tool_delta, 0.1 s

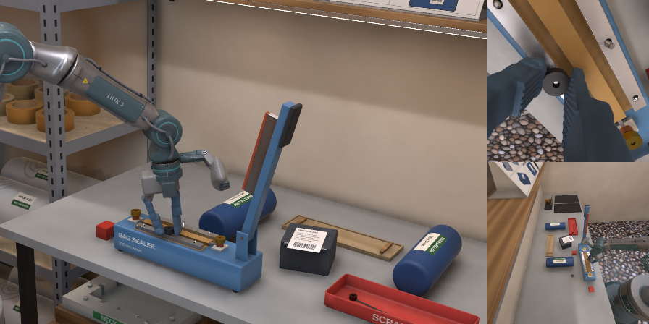R -129 760 1604, 12 99 2, 98 -12 14, 22. Base. Camera 854, 1 34 94, 100 -4 0

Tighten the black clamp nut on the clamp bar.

R495499499500493558478 B500500500
